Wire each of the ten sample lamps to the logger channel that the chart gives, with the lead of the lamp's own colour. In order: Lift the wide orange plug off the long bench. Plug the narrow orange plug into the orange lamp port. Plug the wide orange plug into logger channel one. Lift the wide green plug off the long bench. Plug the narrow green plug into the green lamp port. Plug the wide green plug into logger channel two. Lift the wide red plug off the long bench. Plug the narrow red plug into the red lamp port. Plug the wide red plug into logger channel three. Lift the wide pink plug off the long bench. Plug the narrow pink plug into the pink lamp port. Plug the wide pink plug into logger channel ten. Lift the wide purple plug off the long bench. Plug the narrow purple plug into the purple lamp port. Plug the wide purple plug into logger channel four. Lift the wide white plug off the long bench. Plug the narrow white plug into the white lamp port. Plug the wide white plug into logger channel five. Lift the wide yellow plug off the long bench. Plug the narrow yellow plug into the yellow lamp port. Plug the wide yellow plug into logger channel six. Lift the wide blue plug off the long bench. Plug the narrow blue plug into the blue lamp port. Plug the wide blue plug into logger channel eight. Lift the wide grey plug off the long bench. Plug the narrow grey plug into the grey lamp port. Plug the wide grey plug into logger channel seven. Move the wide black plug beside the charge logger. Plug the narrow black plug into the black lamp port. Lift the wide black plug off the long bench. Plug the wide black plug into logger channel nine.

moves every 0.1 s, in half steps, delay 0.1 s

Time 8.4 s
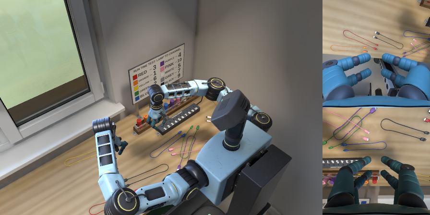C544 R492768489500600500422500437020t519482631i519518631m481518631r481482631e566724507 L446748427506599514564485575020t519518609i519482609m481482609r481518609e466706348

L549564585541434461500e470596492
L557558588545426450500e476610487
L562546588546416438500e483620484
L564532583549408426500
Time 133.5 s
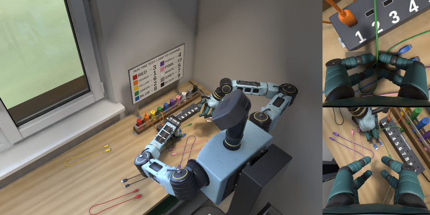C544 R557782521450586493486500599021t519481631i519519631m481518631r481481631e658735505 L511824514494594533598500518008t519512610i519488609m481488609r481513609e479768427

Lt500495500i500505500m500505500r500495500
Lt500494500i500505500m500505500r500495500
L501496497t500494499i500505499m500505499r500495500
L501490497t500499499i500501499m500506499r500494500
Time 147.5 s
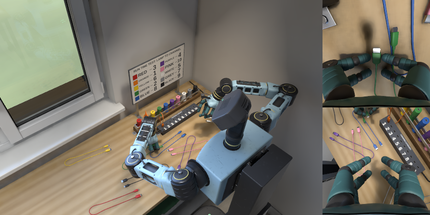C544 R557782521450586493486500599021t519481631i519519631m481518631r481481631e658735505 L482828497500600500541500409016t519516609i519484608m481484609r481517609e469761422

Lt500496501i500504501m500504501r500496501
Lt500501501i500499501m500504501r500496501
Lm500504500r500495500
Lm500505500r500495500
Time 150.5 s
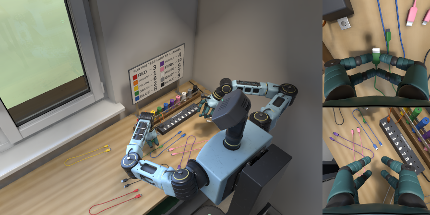C544 R557782521450586493485500599021t519481631i519519631m481518631r481481631e658735505 L482816497508600504541500409010t519513608i519487608m481493609r481507609e465758419

L501418497520500457500
L499406498522500454500e477490465
L499392498523500449500e477488466
L499376498525500446500e479486470
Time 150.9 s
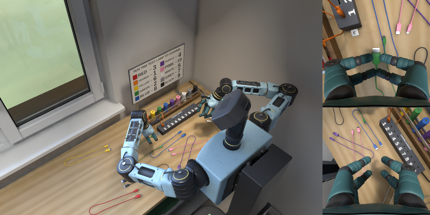C544 R557782521450586493485500599021t519481631i519519631m481518631r481481631e658735505 L483804497529595513541500409010t519513608i519487608m481493609r481507609e462758413

L498360496526500443500
L496346497527500441500
L496336495529500440500
L496328495529500440500
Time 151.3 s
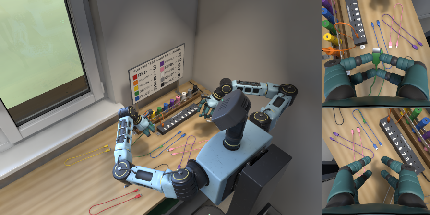C544 R557782521450586493486500599021t519481631i519519631m481518631r481481631e658735505 L483783497554580525542500409010t519513608i519487608m481493609r481507609e458755408

L496322495528500442500
L495316494525498446500
L495312494524498449500e497466517
L494310492523498451500e498460519
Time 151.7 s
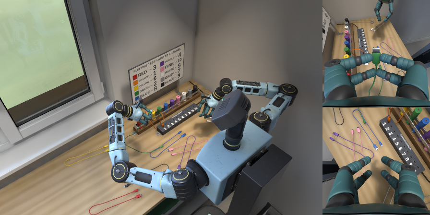C544 R557782521450586493486500599021t519481631i519519631m481518631r481481631e658735505 L483755497575556536542501409010t519513608i519487608m481493609r481507609e457753408

L498312490521498455500e499456521
L505318487519498460500
L516328483519496465500
L530342479516496468500
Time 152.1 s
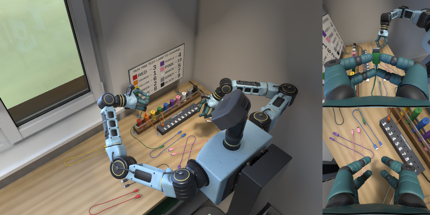C544 R557782521450586493486500599021t519481631i519519631m481518631r481481631e658735505 L482726496585532541544500410010t519513608i519487608m481493609r481507609e457747411

L544358477515496471500
L553374473512498474500
L560394472511498477500
L561414469510498480500e497500495
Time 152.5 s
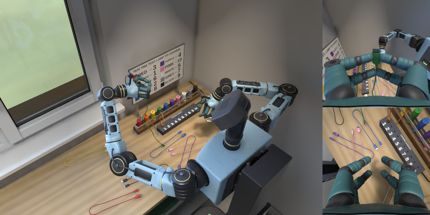C544 R557782521450586493486500599021t519481631i519519631m481518631r481481631e658735505 L488702493588515545546500411010t519513608i519487608m481493609r481507609e457743412

L560438467509498482500e495510485
L557458466507498486500
L551480463506498488500
L546496461
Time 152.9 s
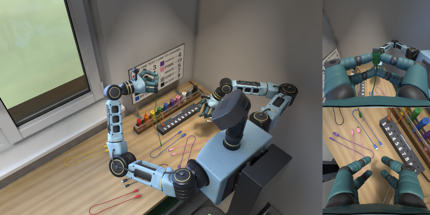C544 R557782521450586493485500599021t519481631i519519631m481518631r481481631e658735505 L497690489588504547547500412010t519513608i519487608m481493609r481507609e456743410

L535510457504500494500
L525520455
L508528452
L489530450
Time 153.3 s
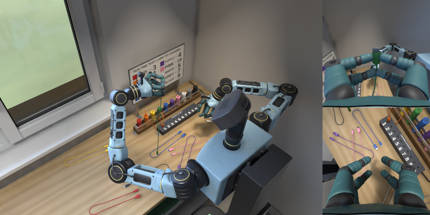C544 R557782521450586493485500599021t519481631i519519631m481518631r481481631e658735505 L503691483588500548548500412010t519513608i519487608m481493609r481507609e455748406

L466532447
L447534448
L429534447
R498500496 L418534448
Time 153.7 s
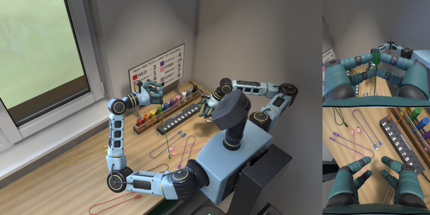C544 R557782521450586493485500599021t519481631i519519631m481518631r481481631e658735505 L499696475588499548548500412010t519513608i519487608m481493609r481507609e454753398

R490506487499496503500 L413532448
R476514474498492505500 L413530448
R453528447497484512500 L417526451
R433542423495476518500 L420524454e495498467
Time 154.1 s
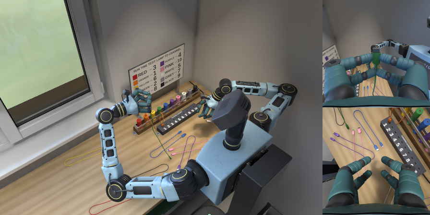C544 R555782520449586491484500599021t519481631i519519631m481518631r481481631e657735506 L486701468588499548548500412010t519513608i519487608m481493609r481507609e454756391

R415552405492470521500 L429522458
R406560394491466524500e428526549 L438520463
R402562391492466526500e416528551 L448518469
R403562393492466526500e410538547 L457516474
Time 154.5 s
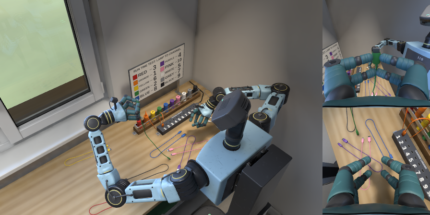C544 R543790507444580481470501595021t519481631i519519631m481518631r481481631e650738512 L474705461588499548548500412010t519513608i519487608m481493609r481507609e453756385

R410560403492472521500e407542542 L466516479
R419556417494478516500 L476514482
R430552436496488511500 L486514489
R439548451499494507500 L492510493
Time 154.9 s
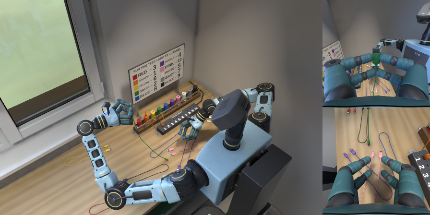C544 R528799492439573469455501589021t519481631i519519631m481518631r481481631e636744519 L468707458588499547547500412010t519513608i519487608m481493609r481507609e453756383

R456538468 L498508496
R469528477
L504502498
hold
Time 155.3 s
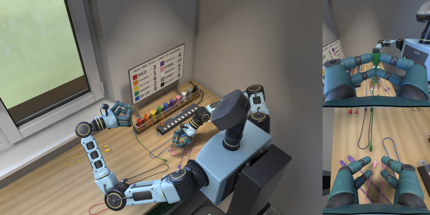C544 R519806486438571466452500588021t519481631i519519631m481518631r481481631e626749521 L466709457588500547547500412010t519513608i519487608m481493609r481507609e453757383

R499502498
hold
hold
hold
hold
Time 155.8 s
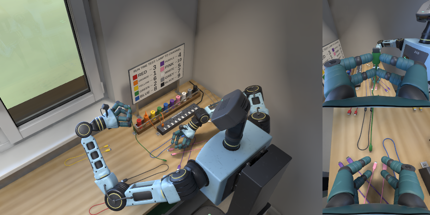C544 R518807485438571467453500588021t519481631i519519631m481518631r481481631e625749521 L467709457588500547547500412010t519513608i519487608m481493609r481507609e453757383

hold
R503498501 L506500499
hold
hold
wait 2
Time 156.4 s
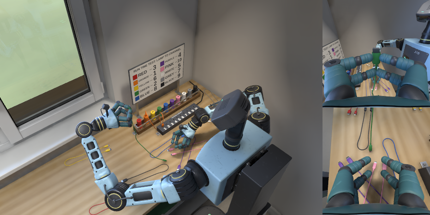C544 R518807485438571467453500588021t519481631i519519631m481518631r481481631e625749521 L467709457588500547547500412010t519513608i519487608m481493609r481507609e453757382

R494500492498498496500
R482500486498496492500
R463502473495494485500
R445504464493492477500
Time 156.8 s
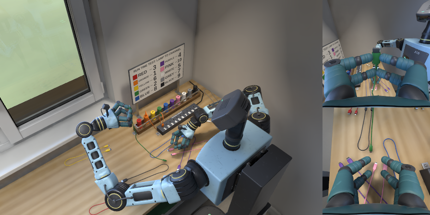C544 R517807484440572465452502588021t519481631i519519631m481518631r481481631e623750522 L467709457588500547547500412010t519513608i519487608m481493609r481507609e453757382

R432506455492488469500e376500504
R425506449493488466500
R424508447493486466500
R429512447493488470500
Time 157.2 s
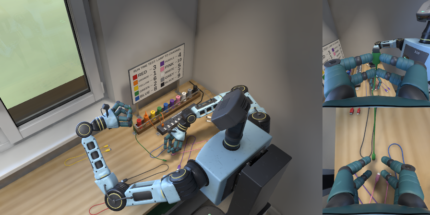C544 R506809478454579459448514584021t519481631i519519631m481518631r481481631e606750523 L467709457588500547547500412010t519513608i519487608m481493609r481507609e453757382

R442518452493490477500 L504498498
R456524459497494484500
R472528469
R483526477
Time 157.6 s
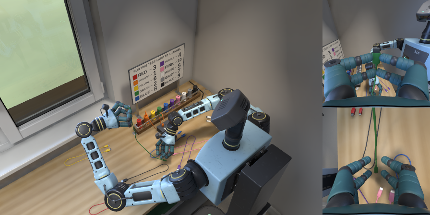C544 R497812470468582454446524580021t519481631i519519631m481518631r481481631e588752519 L467709457588500547547500412010t519513608i519487608m481493609r481507609e453757382

R490520485
R496514491
R499508494
hold
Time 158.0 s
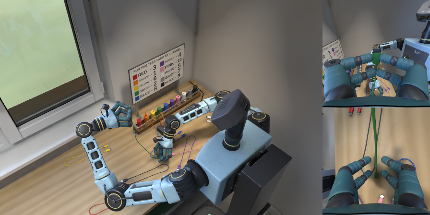C544 R495815468468583454446524580021t519481631i519519631m481518631r481481631e584754516 L467709457588500547547500412010t519513608i519487608m481493609r481507609e453757382

hold
hold
R500500500494492496500
R496500497488484493500t500505500i500496500m500495500r500505500
R496500497487484491500
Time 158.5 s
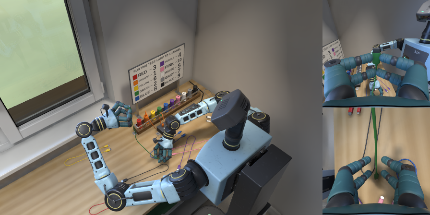C544 R495816468469583453445525580021t519481631i519519631m481518631r481481631e584754516 L467709457588500547547500412010t519513608i519487608m481493609r481507609e453757382

Ri500496500m500495500r500505500
R501500497t500505500i500496500m500495500r500505500
Rt500505500i500496500m500495500r500505500
Ri500496500m500495500r500505500
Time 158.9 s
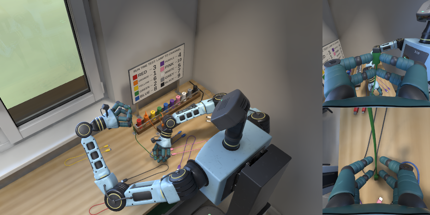C544 R494816467476581447441531574012t519486631i519514631m481513631r481486631e581756514 L467709457588500547547500412010t519513608i519487608m481493609r481507609e453757382

Rt500505500i500496500m500495500r500505500
Rt500505500i500496500m500495500r500505500
Rt500505500i500496500m500497500r500503500
Rt500505500i500496500m500499499r500500499
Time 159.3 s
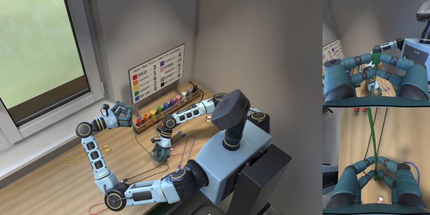C544 R494816467476581446441532574001t519493631i519510631m481509632r481491632e581756514 L467709457588500547547500412010t519513608i519487608m481493609r481507609e453757382

Rt500505500i500496500r500500499
Rt500505500i500495500
Rt500503499i500498499m500498499r500502499
Rt500505497i500492496m500492497r500507497
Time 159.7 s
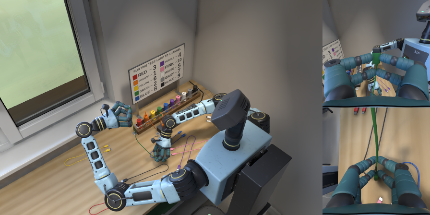C544 R494816467476581447441531574000t519496632i519509632m481509631r481490631e581756514 L467709457588500547547500412010t519513608i519487608m481493609r481507609e453757382

Rt500507496i500490495m500490496r500510496
hold
Rr500509497
Ri500490496
